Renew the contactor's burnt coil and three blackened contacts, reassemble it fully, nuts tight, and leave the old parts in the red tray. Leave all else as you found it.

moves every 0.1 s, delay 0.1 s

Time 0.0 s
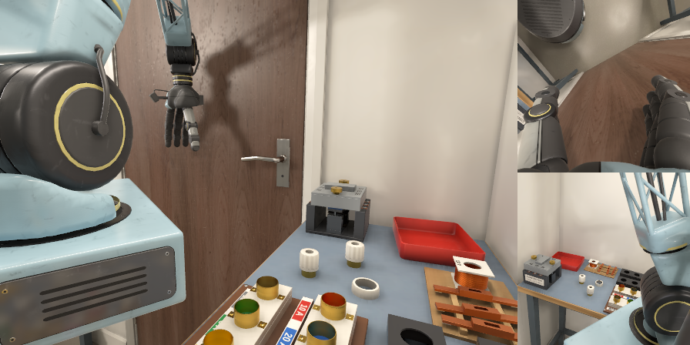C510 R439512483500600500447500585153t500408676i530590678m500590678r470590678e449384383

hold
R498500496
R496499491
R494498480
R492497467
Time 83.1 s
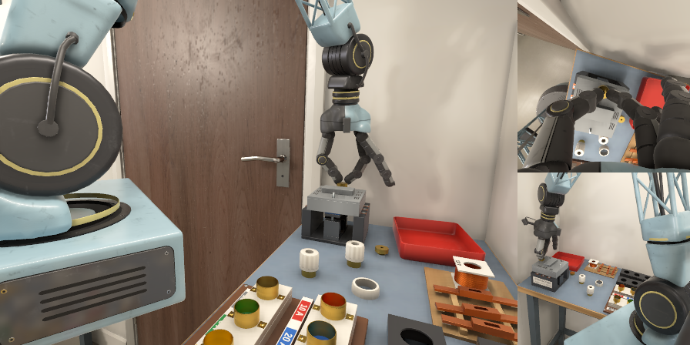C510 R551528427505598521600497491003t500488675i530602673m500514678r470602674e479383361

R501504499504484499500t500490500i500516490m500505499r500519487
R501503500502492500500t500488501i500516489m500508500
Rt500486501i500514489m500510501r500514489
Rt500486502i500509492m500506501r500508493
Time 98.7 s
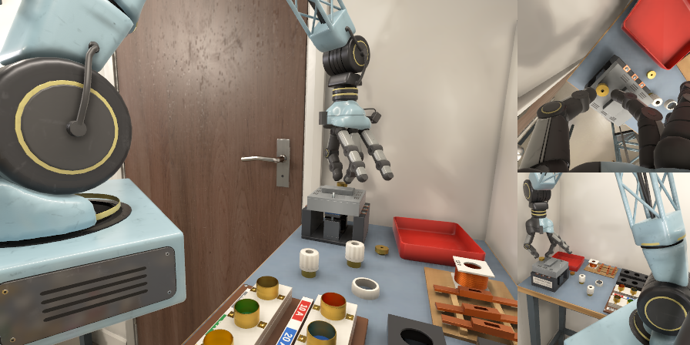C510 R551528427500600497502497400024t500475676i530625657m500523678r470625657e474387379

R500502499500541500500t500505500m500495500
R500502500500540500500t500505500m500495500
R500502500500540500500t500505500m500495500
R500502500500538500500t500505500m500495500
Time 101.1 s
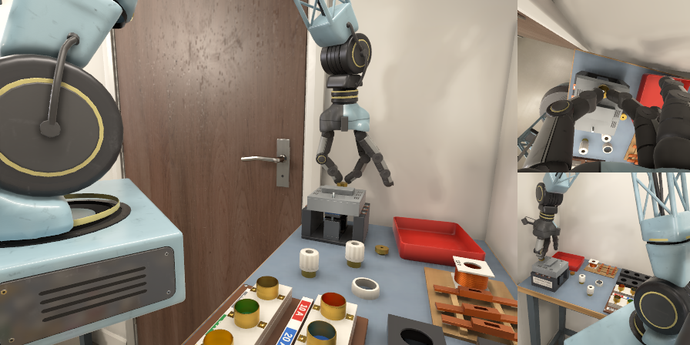C510 R551528427505598520599497488003t500488675i530598675m500514678r470599675e479383361

R501503500506480499500t500493500i500516490m500502499r500516490
R500503501503488499500t500488500i500520487m500508500r500521486
Rt500487501i500518487m500509501
Rt500486502i500512490r500512491
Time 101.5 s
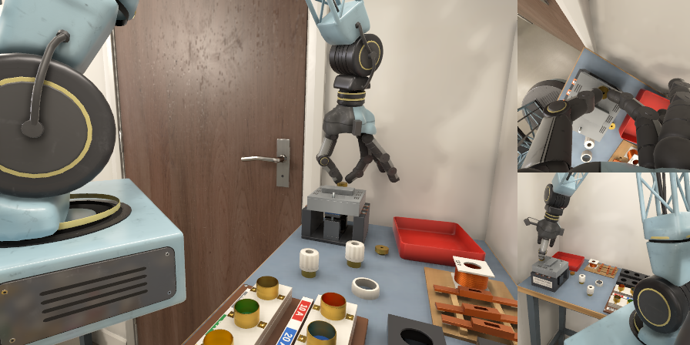C510 R551529427503597524600496502019t500479675i530620661m500521678r470620661e482383357

Rt500489502
Rt500496501m500501500
Rt500501500
R500500500499503500500
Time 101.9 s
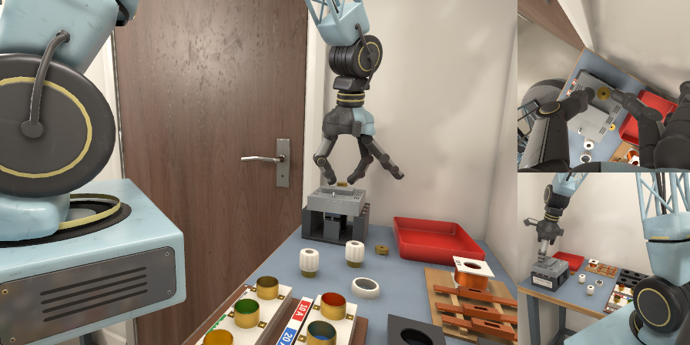C510 R551529427503597524600496502027t500473676i530624657m500523678r470625657e482383357

R501499500497510501500
R500499501495518501500
R499499501493524501500
R499498501492527502500
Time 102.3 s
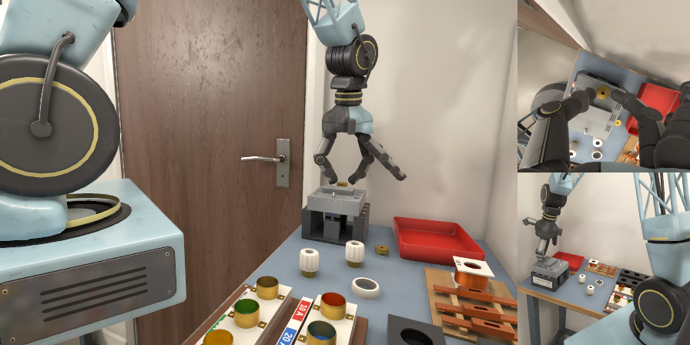C510 R551529427507599515596498473025t500475676i530624657m500523678r470625657e478383362

R500498501493529502500
R500499501496533501500
R499499501497537501500
R499498501497539502500e495503515
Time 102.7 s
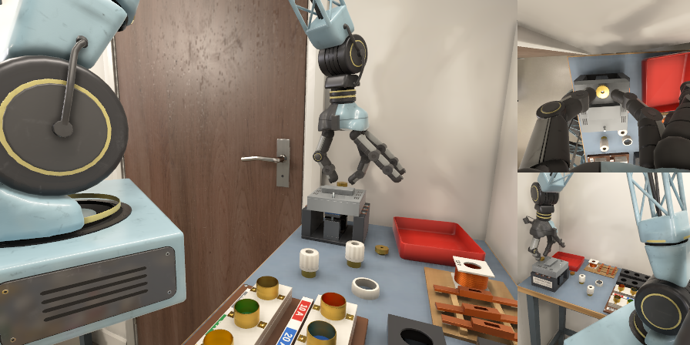C510 R551528427509599506576497435025t500475676i530625657m500523678r470625657e474384370

R501498501496540504500
R501499500496541506500
R501499501497541506500
R500500501499541504500
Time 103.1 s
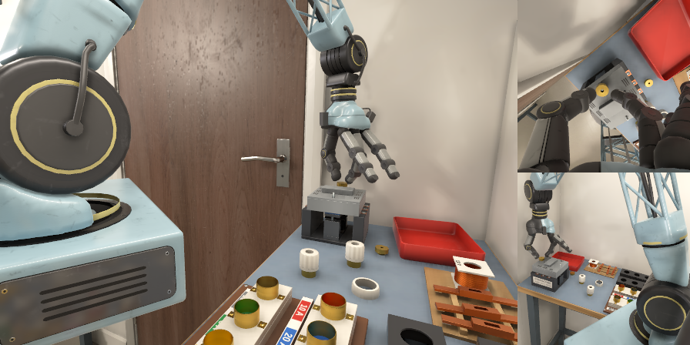C510 R551527427502600497526497403025t500475676i530625657m500523678r470625657e474386377

R500501500500541501500t500502500m500499500
R499502500500541500500t500505500m500495500
R499502500500541500500
R500502500500541500500t500505500m500495500
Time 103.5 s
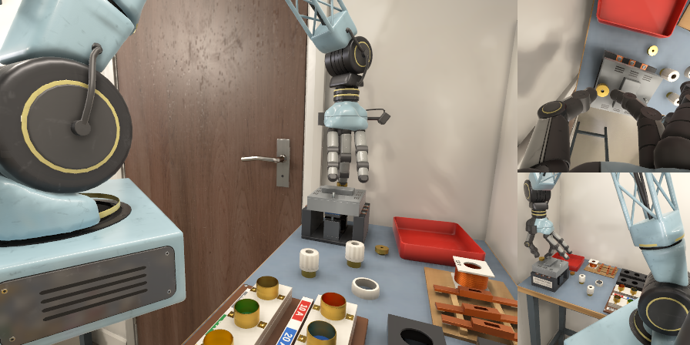C510 R551528427499600497458497409017t500478676i530625657m500519678r470625657e472388382

R500502500500540500500t500505500m500495500
R500503500499533500500t500505500m500495500
R500502500499522500500t500505500m500495500
R500502499500504500500t500505500m500500499
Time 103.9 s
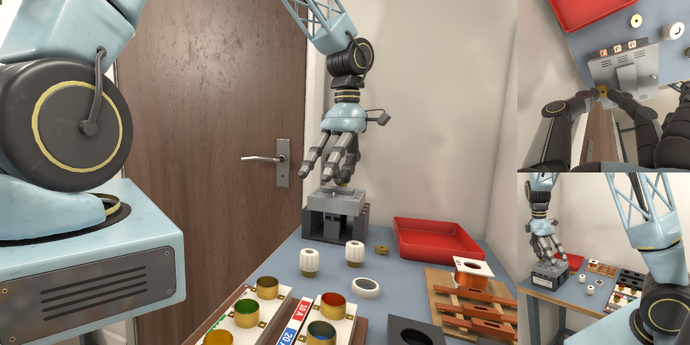C510 R551528428498600497425497434011t500482676i530625657m500515679r470625657e470389386

R500502499500486501500t500505500m500500499
R500502498500471501500t500506500
R500503499500462500500t500506499
R499503498500458500500t500507499m500501500
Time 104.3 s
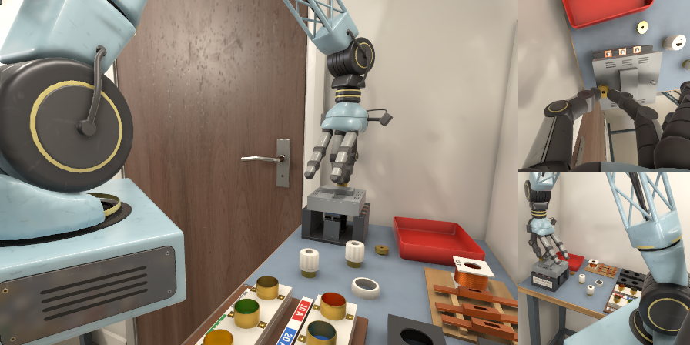C510 R551528428499600498459498409009t500484677i530625657m500516678r470625657e472388383

R499503498499457500500t500503499
R499503498499457500500t500507497i500498502m500494498r500499501
R498503498499457500500t500511495i500496504m500487495r500495505
R499503497500457498500t500513494i500493506m500483493r500491508
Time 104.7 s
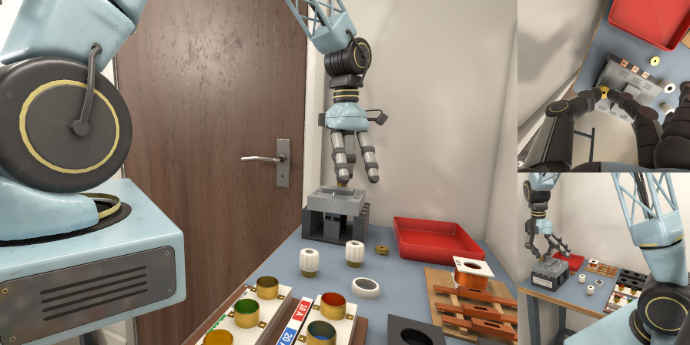C510 R551528428502600497520497402004t500488675i530622659m500514677r470622660e474387379

R499503498501457496500i500492506r500491507
R499503498503457494500i500492506r500492506
R500503498504458494500i500492506r500492506
R500503498503459496500i500492505r500492505
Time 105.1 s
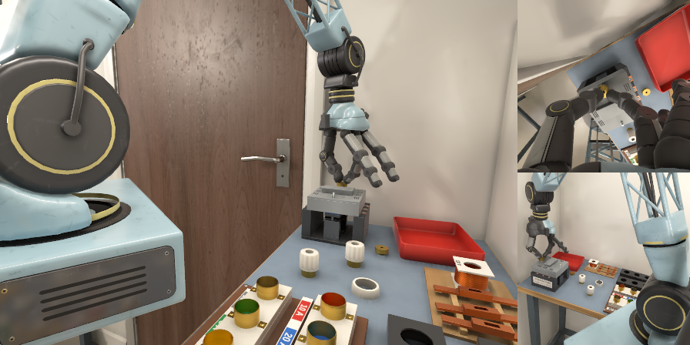C510 R551528427509600505567497426003t500488675i530614665m500514677r470613667e474384371

R501503499501460498500i500492505r500492505
R501503499502463499500i500492505
R501503498505467498500i500492505r500493504
R501503498507470498500t500510496i500492504
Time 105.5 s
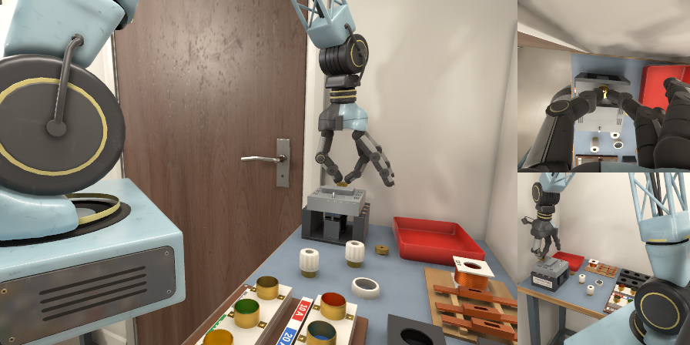C510 R551528427507599513595497470003t500488675i530604671m500514677r470605672e478383364

R501503499508473498500t500506497i500499500m500488495r500499500
R501503499507477499500t500497500i500513492m500498499r500513492
R501503500505485499500t500489501i500522486m500506501r500516490
R501502501502493500500t500487501i500520486m500509501r500516489
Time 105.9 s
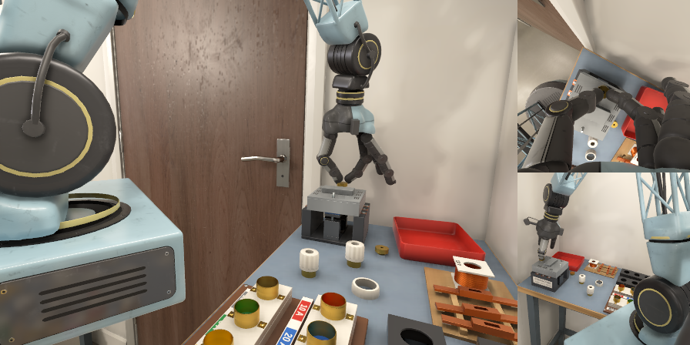C510 R552528427503597525600497501008t500485674i530616664m500516677r470615666e482383357

Rt500486502r500510492
Rt500487502i500505495
R499501500t500491501m500501500r500505496
Rt500498500r500505496
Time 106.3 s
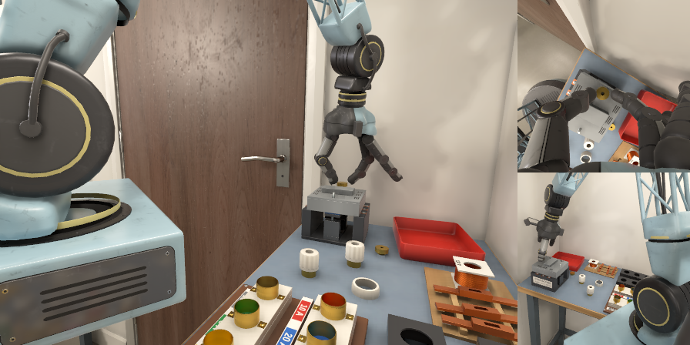C510 R551529427502597524600497502027t500473676i530624657m500523678r470621661e483383357

Rt500502500r500504496
R500500500498507500500t500504500
R499499500495516500500i500500501r500502498
R498498502493523500500r500503497
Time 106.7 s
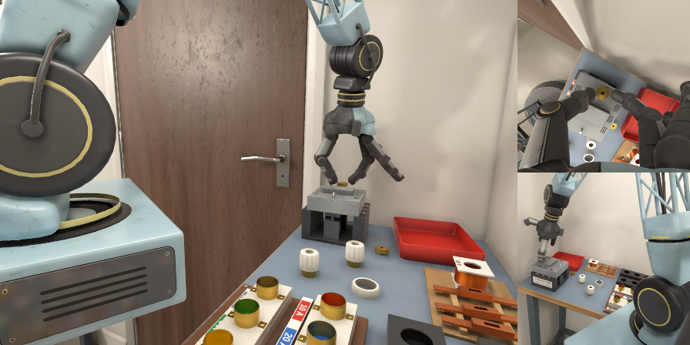C510 R551529427505598520599497487025t500475676i530625656m500523678r470621660e481383359

R499498502492526501500i500500501
R500499501492528502500r500505496
R500499501494532502500
R499498500497536501500i500501499r500503497
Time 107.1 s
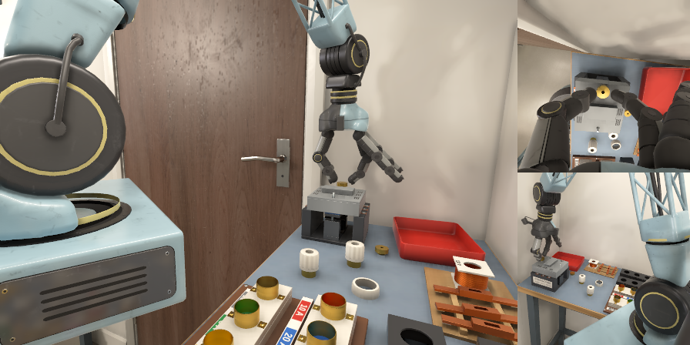C510 R551528427508599508587497451024t500475676i530623658m500523678r470624658e476384367

R499498500498538501500i500502498
R501498501496539504500
R501499502496540506500
R501499501497542506500e504508516
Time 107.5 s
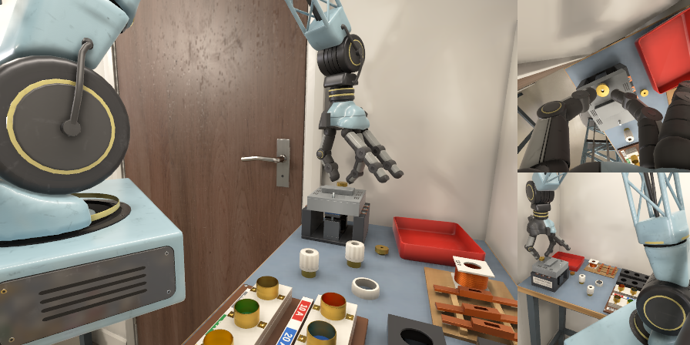C510 R551527427505600499546497411024t500475676i530623659m500523678r470625657e474385375

R500499499498542504500
R500501500499542502500
R500503500500542501500t500503500i500502498m500497500
R500502500500542500500t500505500m500495500
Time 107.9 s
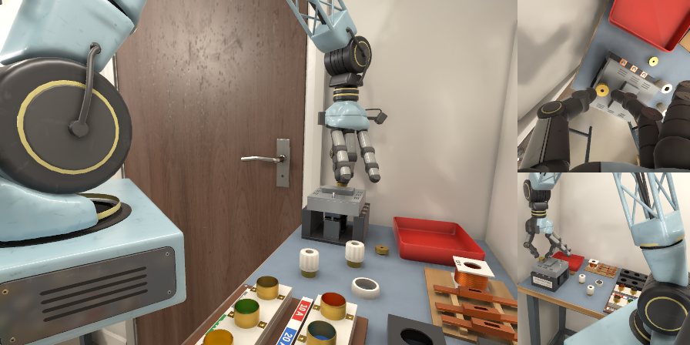C510 R551528427499600497484497401023t500476676i530623659m500522678r470625657e473388380

R500501500500542500500t500505500m500495500
R499502501500542500500t500505500m500495500
R500502500499537500500t500505500m500495500
R500502499499529500500t500505500m500495500
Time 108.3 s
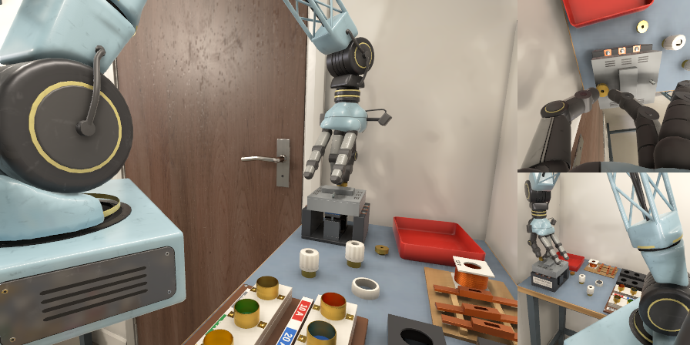C510 R550528428498600498431497428012t500481676i530622660m500516678r470625657e471389385

R500503499500513500500t500505500m500495500e494504511
R500503498500494500500t500506500m500494500
R500503498500478500500
R500503498499465500500t500507499m500493499
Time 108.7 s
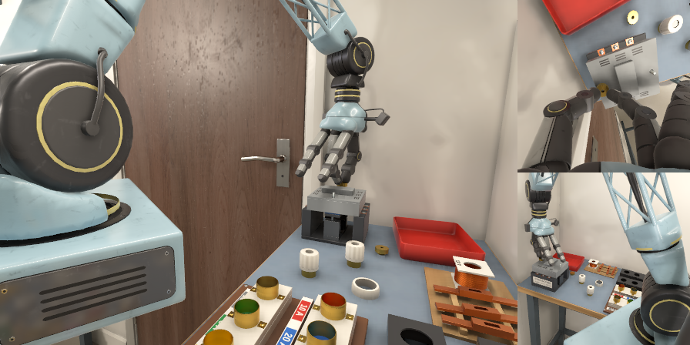C510 R551528428498600498432497427009t500483677i530622660m500515679r470625657e469389386

R500504498499458500500t500508499m500492499
R500504499500456500500
R501505499500457501500t500506498i500502498m500490496r500498502
R501505499499457500500t500509495i500498501m500483492r500493506
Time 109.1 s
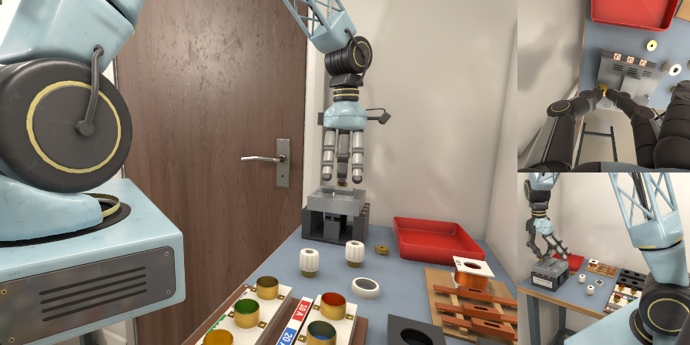C510 R551528427500600497486497401002t500487677i530622660m500512679r470624657e472388382

R500505500500456499500t500513494i500494505m500479490
R500505499501456497500i500492506r500492506
R500504499502457495500t500512495i500494505r500492506
R499505499503457494500i500496503r500492506
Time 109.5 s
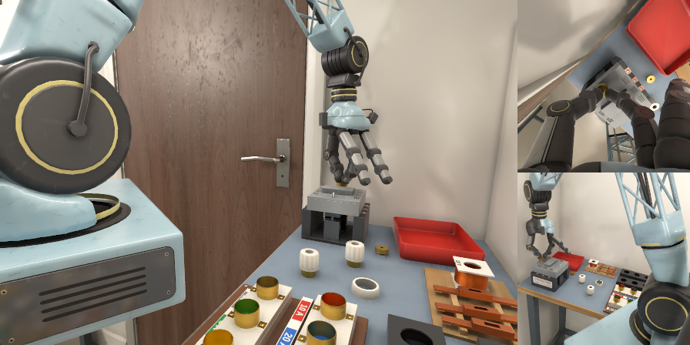C510 R551528427505600499547497412002t500487676i530611668m500512679r470615664e473386376

R500505500504458495500i500498501r500492505
R500504500503459497500i500498501r500492505
R501504500502461499500r500492505
R500504500504465499500i500496502r500492505
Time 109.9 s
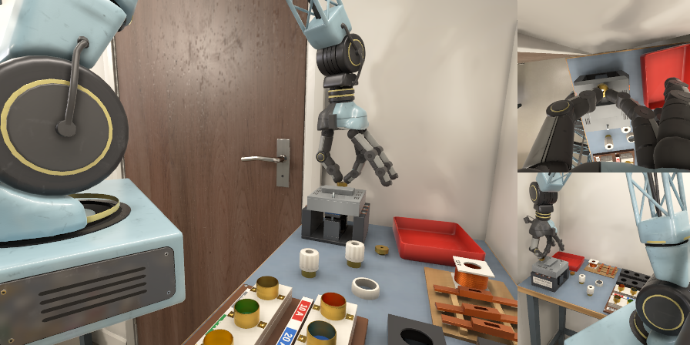C510 R551528427508599509591497458002t500487676i530608670m500512679r470605672e475384368

R500505500507469498500i500495503r500492505
R500505500508471498500i500496502m500480491r500495502
R500505501507474499500t500505497i500505497m500489494r500506496
R500504501506479500500t500494499i500514490m500502498r500516490
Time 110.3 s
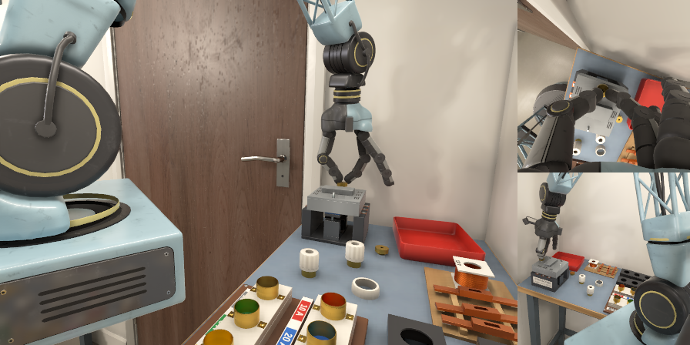C510 R551528426504598522600497495003t500487676i530607671m500513678r470602673e479383360

R499504502504487500500t500489500i500515489m500510499r500516490
Rt500487501i500513490m500511500r500516489
Rt500486502i500510492r500513490
Rt500488502m500504501
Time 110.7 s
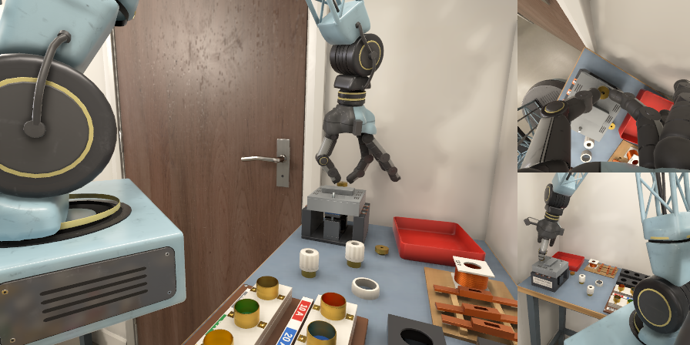C510 R551529427503597524600497502024t500475676i530623658m500523678r470622659e481383358

Rt500496500
R500500500t500501500
R500500500499502500500m500499500
R500500501497510500500
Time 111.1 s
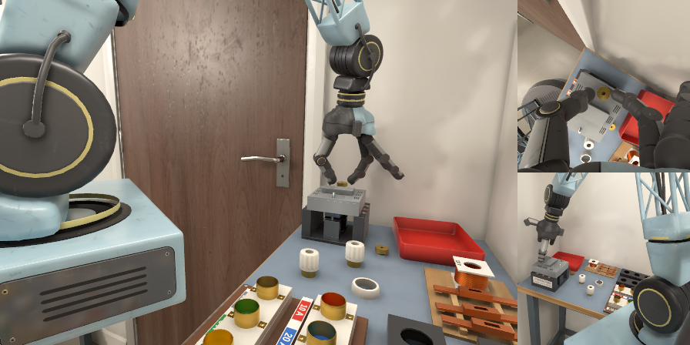C510 R551529427503597523600497499026t500474676i530625657m500523678r470624657e481383358

R500499501495518500500
R499498501493524501500
R500498501492526502500
R500499502493528502500
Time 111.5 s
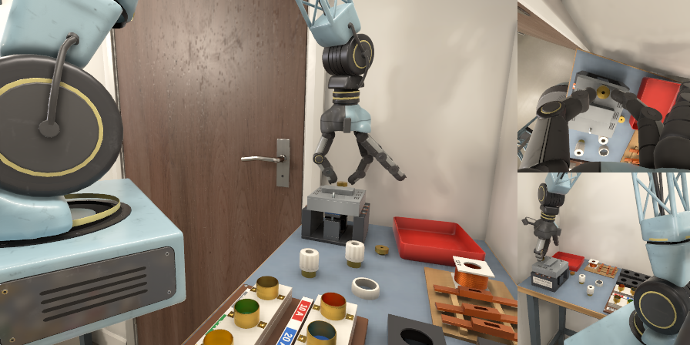C510 R551528427507599513595497469025t500475676i530625657m500523678r470624657e477383365

R500499501495533501500
R499498500497537501500
R500498501497538502500
R501498501497539504500
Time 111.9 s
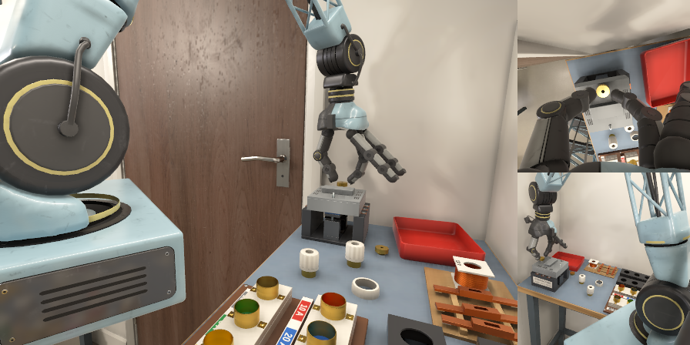C510 R551528427508600502562497421025t500475676i530625657m500523678r470624657e473384372

R501500501496540505500
R500501500497540506500t500502500m500497500
R500502501498540504500t500505500m500494500
R500502500499540502500
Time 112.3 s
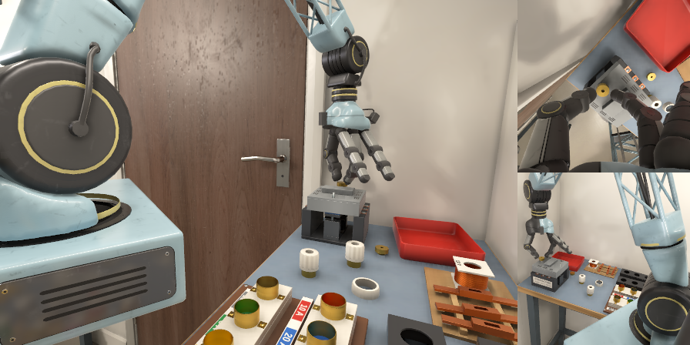C510 R551528427500600496506496400019t500477676i530625657m500519679r470624657e473387380

R500501500500540500500t500505500m500494500
R500502500500539500500t500505500m500494500
R500502500500532500500t500505500m500494500
R500502500500521500500t500505500m500499499
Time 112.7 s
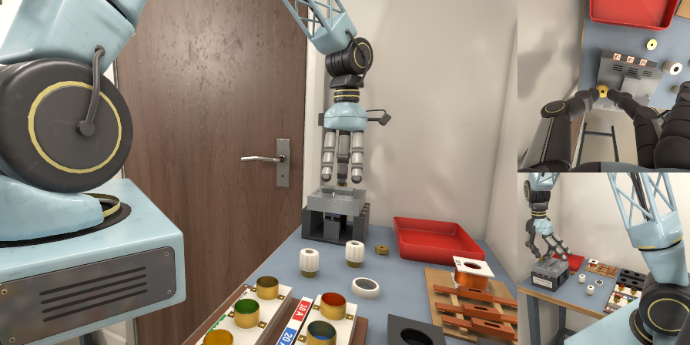C510 R551528427499600497460497409011t500481676i530625657m500515679r470624657e471389384

R500503499500503500500t500505500m500499499
R500503499500487500500t500506500
R500503499500472500500t500506499
R500503499500463500500t500507499
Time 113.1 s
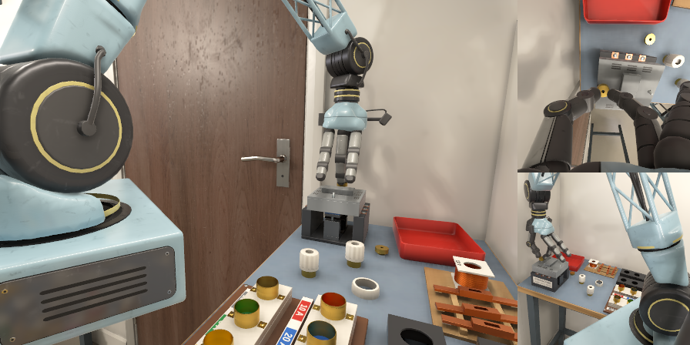C510 R551528428500600497479497402010t500484677i530625657m500516679r470624657e471388383

R500503499499459500500t500507499
R500503498499458500500t500507499
R500503498500458497500t500504498i500499500m500494498
R500504497502458495500t500508496i500496503m500488495r500497503
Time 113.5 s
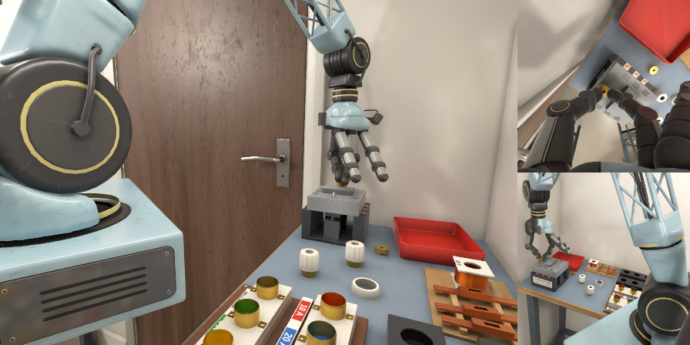C510 R551528428503600498530497405005t500487676i530624657m500515678r470624657e473387379

R499504497503458494500t500511495i500493506m500482493r500493506
R499504498504458495500t500511495i500492506m500482492r500491508
R500503498503458497500i500492506r500492506
R501503499501460498500i500492506r500492506
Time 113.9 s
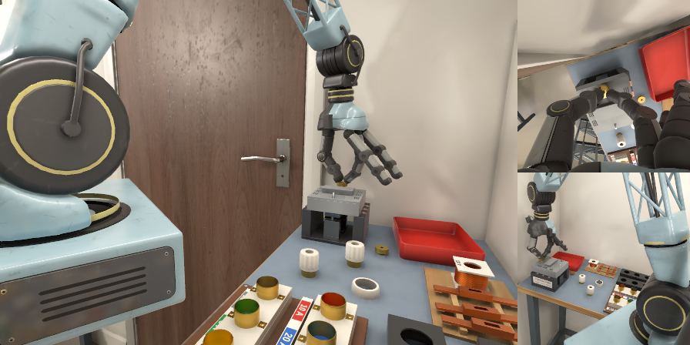C510 R551528427509599507579497439003t500488675i530615664m500514678r470616665e474384370

R501503499503464498500i500492505r500493505
R501503498506468498500i500492505
R501503498508471498500t500510496i500494504m500482493r500502499
R501503499507474498500t500505497i500501499m500488495r500505496
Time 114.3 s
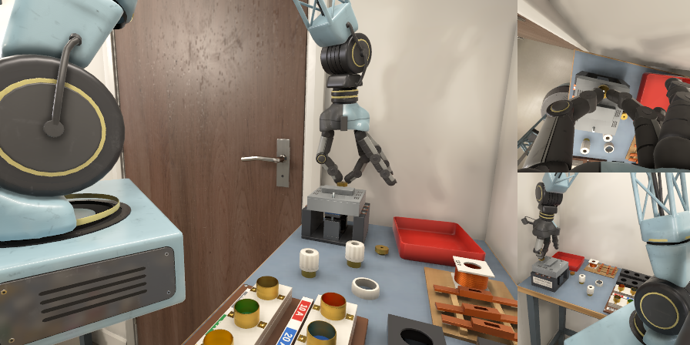C510 R551528427506598519599497486003t500488675i530606670m500514678r470608670e478383362

R501503500506479499500t500495500i500511493m500499499r500513490
R501503501501495500500t500488501i500517487m500507500r500511492
R500502502497511500500t500487501i500515489m500509500r500512491
R498501502494521500500t500486502m500509501r500508493
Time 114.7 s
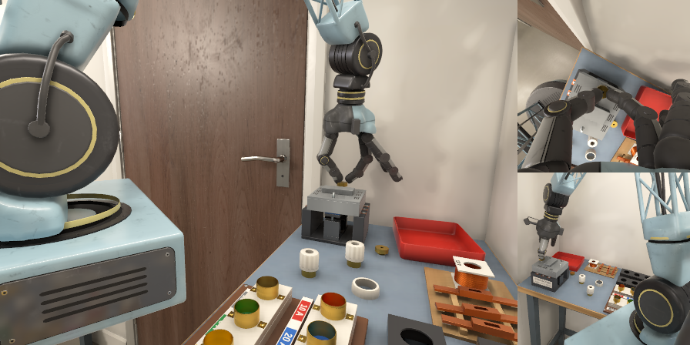C510 R552528427505598520599497489011t500484674i530621660m500518678r470620661e479383361

R498501502492525501500t500486502
R500499502492528502500t500494501m500501500r500503497
R500498501495532502500t500500501r500505496
R499498500497536501500t500503500
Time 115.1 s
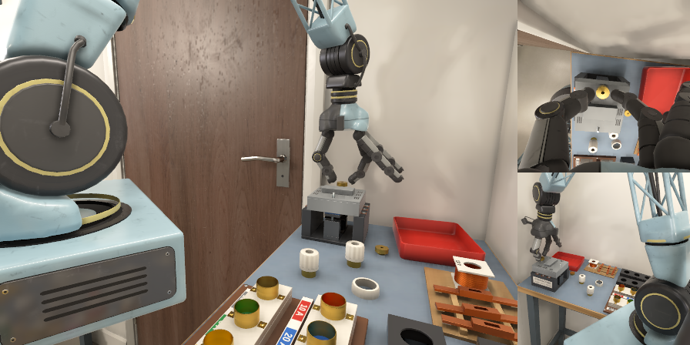C510 R551528427508599508587497450027t500472676i530625657m500522678r470622659e475384369

R499498500497538501500r500503497
R500498502497538503500
R501499501496539505500
R501501500496540506500t500502500
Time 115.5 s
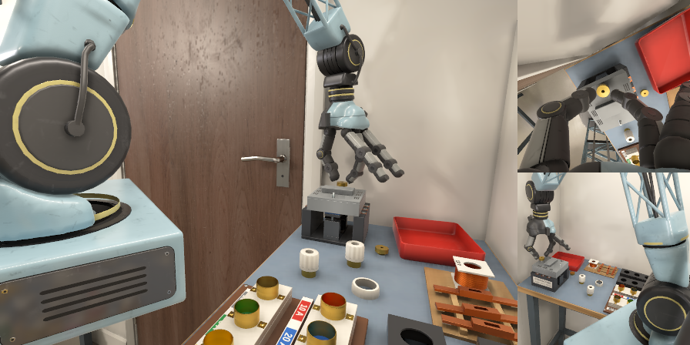C510 R551527427506600499546497411024t500475676i530625657m500522678r470625657e473386376

R500502501498540505500t500505500m500496501
R500502500500540502500t500506500
R500501499500540500500t500506500m500495500e498503509
R499502500500540500500t500506500m500494500
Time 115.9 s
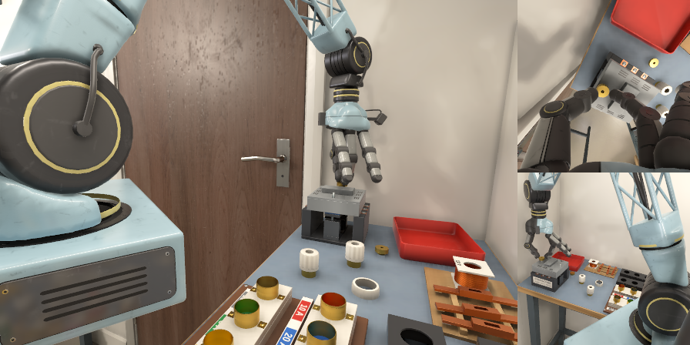C510 R551528427500600497487497401016t500480676i530625657m500519679r470625657e472388382

R500503500500534500500t500506500m500494500
R500503500500524500500t500506500m500494500
R500503499499507500500t500506499m500499499
R501503499499490500500t500507499
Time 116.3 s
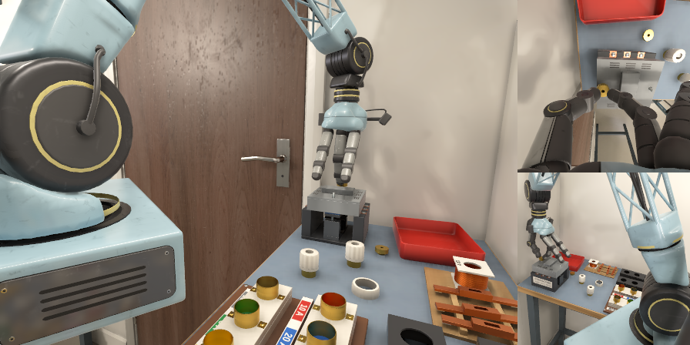C510 R551528428499600497456497410010t500483677i530625657m500517679r470625657e471389384

R501503499500474500500t500507499
R500503498500464500500t500507499
R500503498499459501500t500503499m500497499
R499503498499458500500t500507497i500498502m500490497r500496503
